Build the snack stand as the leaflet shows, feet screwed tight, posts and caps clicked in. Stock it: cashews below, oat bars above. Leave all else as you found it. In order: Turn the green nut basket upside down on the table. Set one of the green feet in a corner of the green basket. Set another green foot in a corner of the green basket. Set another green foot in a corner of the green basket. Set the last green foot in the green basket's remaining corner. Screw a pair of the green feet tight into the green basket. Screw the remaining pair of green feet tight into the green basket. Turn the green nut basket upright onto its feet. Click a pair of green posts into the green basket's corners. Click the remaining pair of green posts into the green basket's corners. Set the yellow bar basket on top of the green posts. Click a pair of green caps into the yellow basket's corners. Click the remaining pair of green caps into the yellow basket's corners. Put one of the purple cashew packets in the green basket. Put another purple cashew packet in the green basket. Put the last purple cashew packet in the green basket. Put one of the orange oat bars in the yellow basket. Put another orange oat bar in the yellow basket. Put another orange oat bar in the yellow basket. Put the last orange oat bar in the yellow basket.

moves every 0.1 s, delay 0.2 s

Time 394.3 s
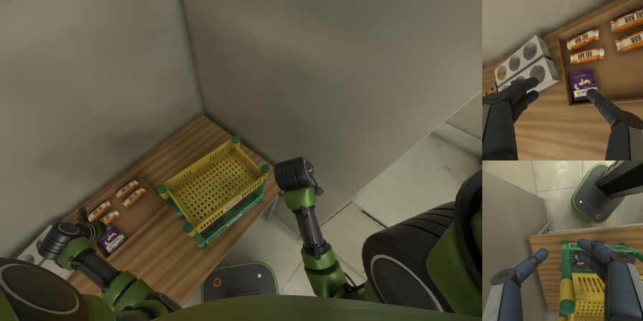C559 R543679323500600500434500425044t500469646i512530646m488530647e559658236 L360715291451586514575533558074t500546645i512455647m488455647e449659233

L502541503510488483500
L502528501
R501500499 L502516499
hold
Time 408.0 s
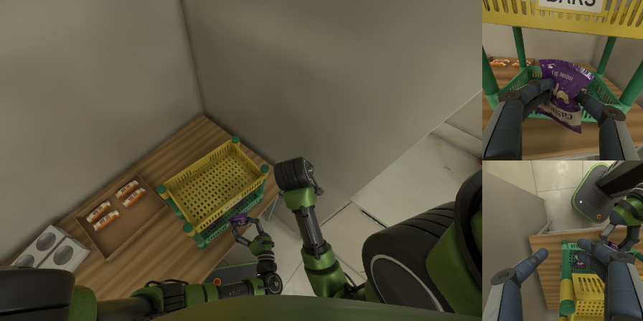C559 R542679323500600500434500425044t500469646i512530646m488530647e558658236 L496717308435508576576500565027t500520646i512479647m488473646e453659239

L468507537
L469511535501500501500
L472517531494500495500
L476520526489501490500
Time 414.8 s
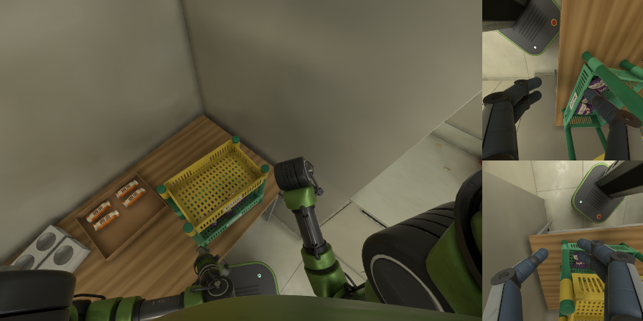C559 R543679323500600500434500425044t500469646i512530646m488530647e559658236 L474709269512595529418492557065t500542646i512460647m488460647e395646228

L458486499510455469500
L458486501511454470500
L458486503511453472500
L458486506511453473500
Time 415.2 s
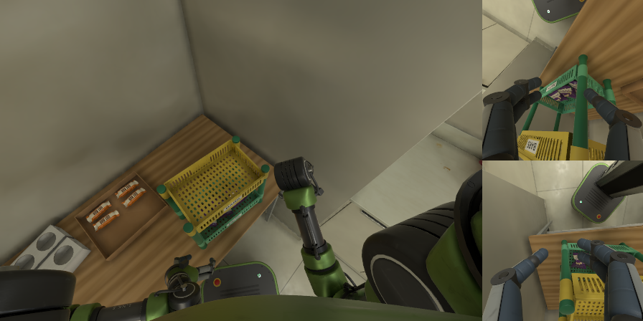C559 R543679323500600500434500425044t500469646i512530646m488530647e559658237 L461705269525584548403522513065t500542646i512460647m488460647e380634226

L460487508511453475500
L465488507510459478500
L471490506509465483500
L476491506508470486500
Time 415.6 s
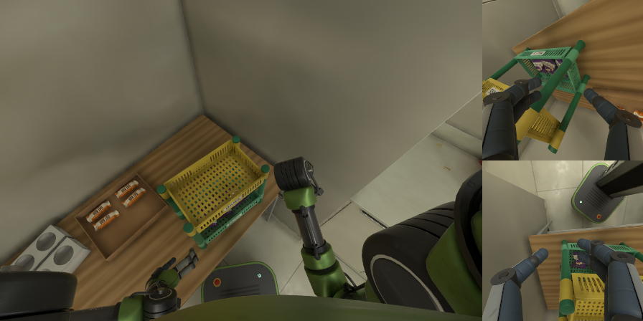C559 R543679323501600500434500425044t500469646i512530646m488530647e559658236 L448700271517570570419550470065t500542646i512460647m488460647e371625223

L479493506507473488500
L483494506506477489500
L485494506505480491500
L486494506505482492500
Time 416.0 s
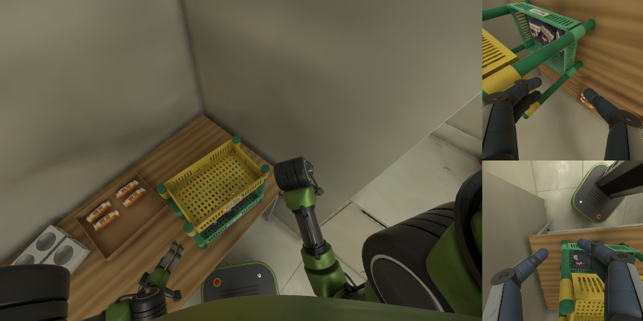C559 R543679323501600500434500425044t500469646i512530646m488530647e559658236 L439698274502562579442565451065t500542646i512460647m488460647e377621201

L487494506505482492500
L487494507505482493500
L490496506504486495500
L493498504
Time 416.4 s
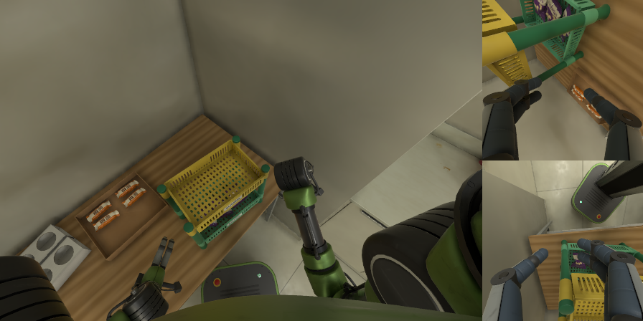C559 R543679324501600500434500425044t500469646i512530646m488530647e559658237 L434696276491558581459572444065t500542646i512460647m488460647e405621171

hold
hold
hold
hold
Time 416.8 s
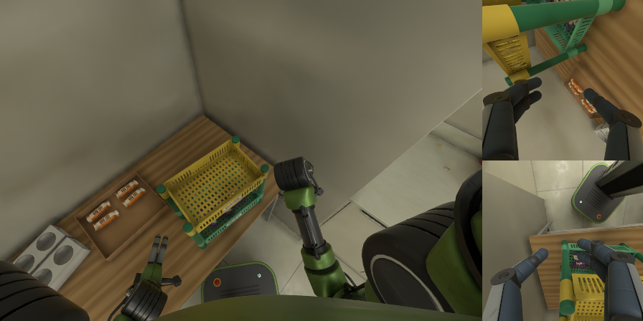C559 R543679323500600500434500425044t500469646i512530646m488530647e559658237 L431695277485556582467575443065t500542646i512460647m488460647e414622167

L493497504503490496500
L486495508505480492500
L479493513507471489500
L475492517509464486500
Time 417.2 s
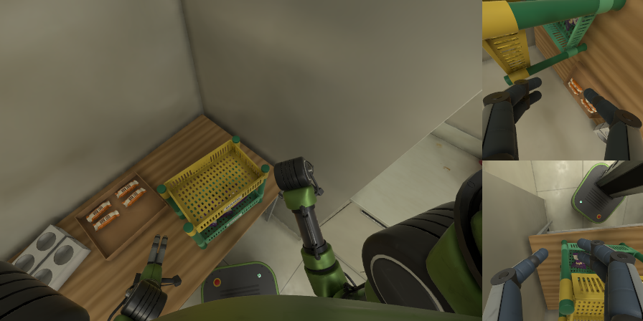C559 R543679323501600500434500425044t500469646i512530646m488530647e559658237 L431695277483555582471577442065t500542646i512460647m488460647e424623164

L470492521511458484500
L465492524513453483500
L463493526514451483500
L463494527514450483500
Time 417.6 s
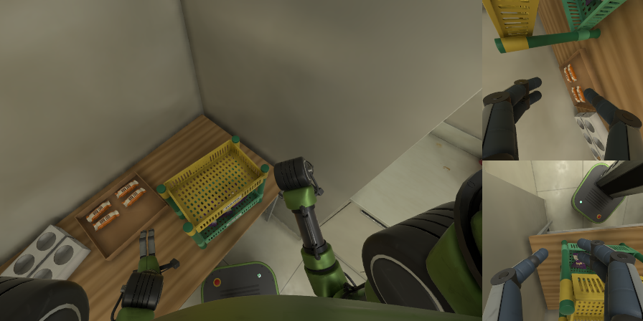C559 R542679324500600500434500425044t500469646i512530646m488530647e558658237 L421692283459551575507584446065t500542646i512460647m488460647e446630168

L463495527514450483500
L464496528514450483500
L465497528514450483500
L465499528514450483500
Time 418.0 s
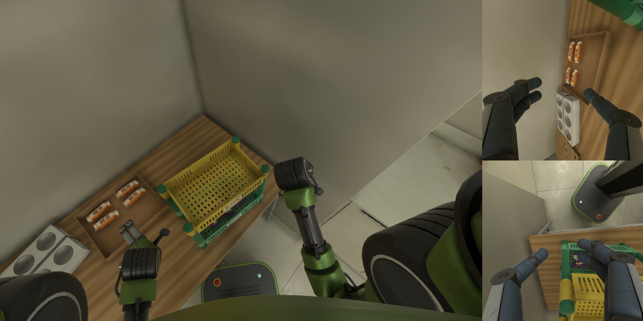C559 R543679323501600500434500425044t500469646i512530646m488530647e559658237 L409691291432551552546585475065t500542646i512460647m488460647e453643183

L464500528515450483500
L464503527515450483500
L464505527516450483500
L463507525516450483500
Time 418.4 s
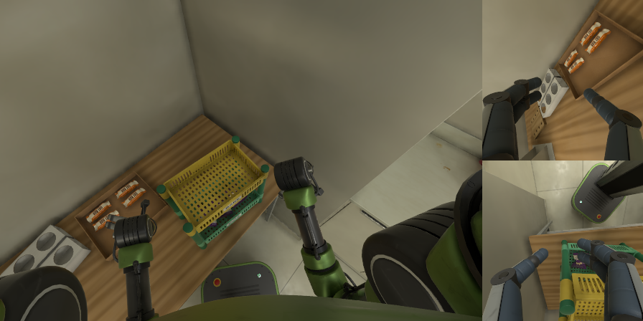C559 R542679323500600500434500425044t500469646i512530646m488530647e558658236 L397691299422560519563575520065t500542646i512460647m488460647e453654205

L463509524517450483500
L462512522518451482500
L462514520518451482500
L461517517519452481500
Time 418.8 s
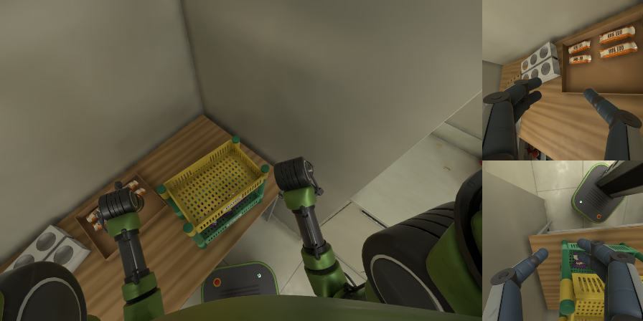C559 R543679323500600500434500425044t500469646i512530646m488530647e559658236 L385694306432573490551556565065t500542646i512460647m488460647e448659225

L461520515520452481500
L460524512520453480500
L459527508521454480500
L457531504522454479500
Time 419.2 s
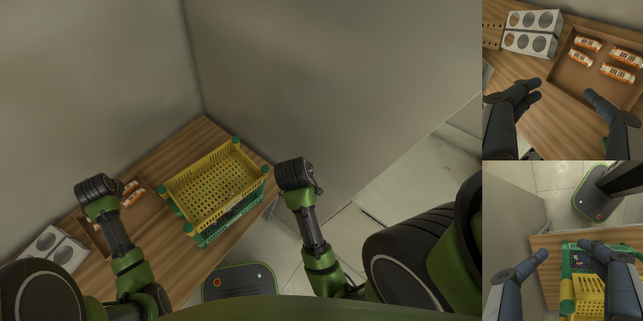C559 R543679323500600500434500425044t500469646i512530646m488530647e559658236 L373700311459588477516532593065t500542646i512460647m488460647e441660239

L456535501522455479500
L455539497523455478500
L455543493523456478500
L456547489522460479500
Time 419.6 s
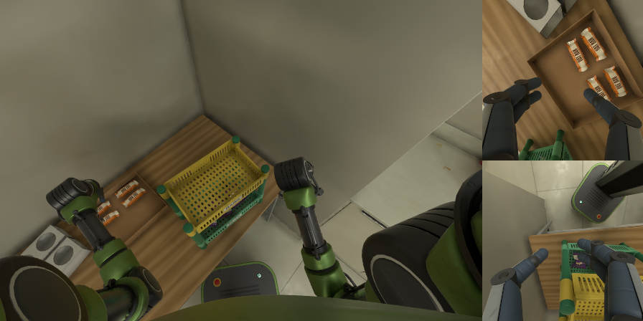C559 R543679323500600500434500425044t500469646i512530646m488530647e559658236 L360711313492599487472511595065t500542646i512460647m488460647e432658246

L461548488520465481500
L473543490515476487500
L485535493508486493500
L495523496
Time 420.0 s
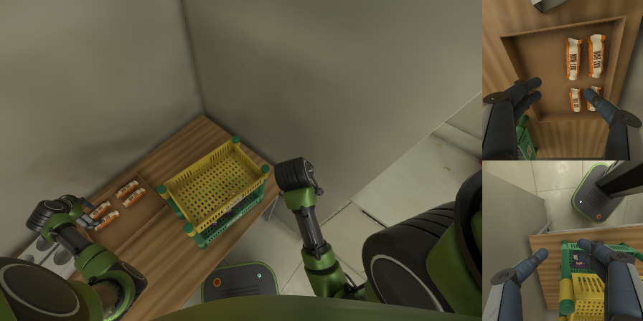C559 R543679323500600500434500425044t500469646i512530646m488530647e559658236 L347726311516598512435501576065t500542646i512460647m488460647e422656248

L499511499501498500500
hold
hold
hold
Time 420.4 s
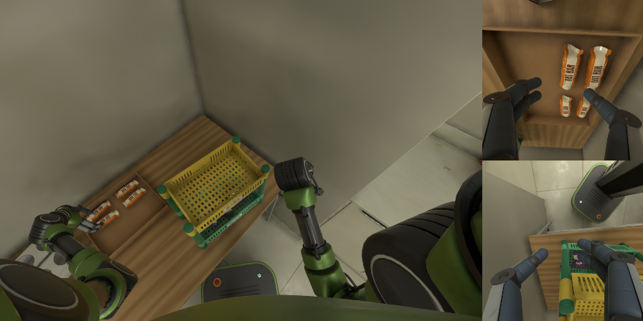C559 R543679323501600500434500425044t500469646i512530646m488530647e559658236 L345733311519596518429501570065t500542646i512460647m488460647e420656249

hold
hold
L502499499
L503498499
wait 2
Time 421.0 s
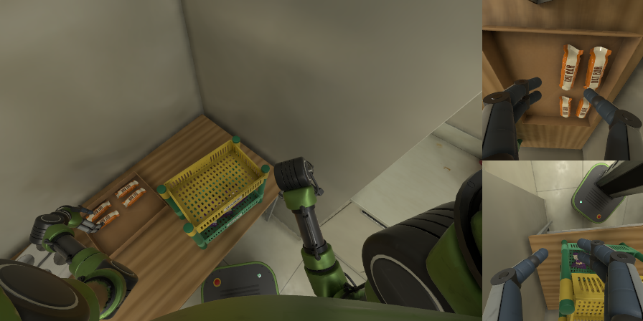C559 R543679323501600500434500425044t500469646i512530646m488530647e559658236 L345733311519597518429500570065t500542646i512460647m488460647e420656248

L501499499
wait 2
L502507499500501500500t500507500i500492500m500492500
L505516500500502500500
L507527500500503500500t500506500
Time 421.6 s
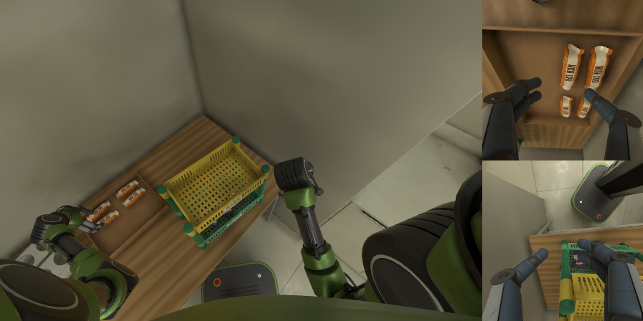C559 R543679323501600500434500425044t500469646i512530646m488530647e559658236 L345733310519597518429500570065t500542646i512460647m488460647e420656248

L509533500501503500500
L508536500500503500500
L506535499
L503530499500501501500
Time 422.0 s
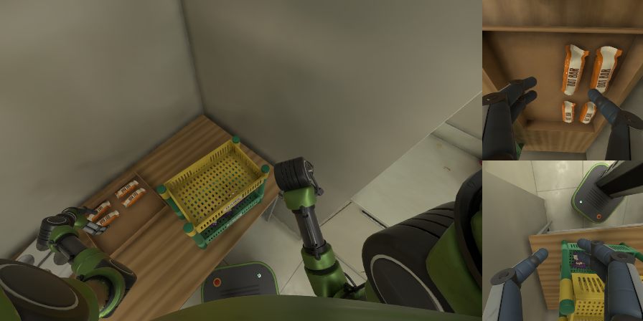C559 R543679323501600500434500425044t500469646i512530646m488530647e559658236 L347742311520596518431501572079t500549646i512453647m488452647e418655250

L502524499
L501515499
hold
hold
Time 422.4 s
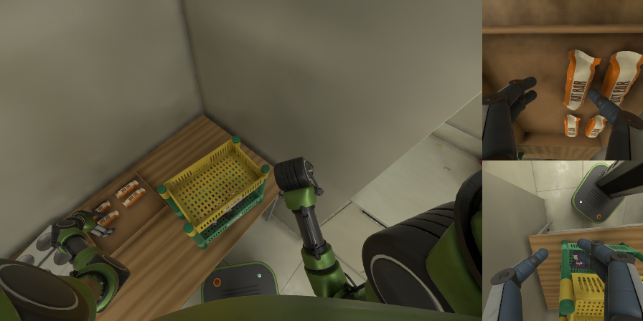C559 R543679323501600500434500425044t500469646i512530646m488530647e559658236 L348752311519597518432500573080t500549646i512453647m488452647e414653252

L501500499t500496500i500504500m500504500
Lt500488500i500512500m500512500
Lm500512500
Lt500488500i500512500m500512500
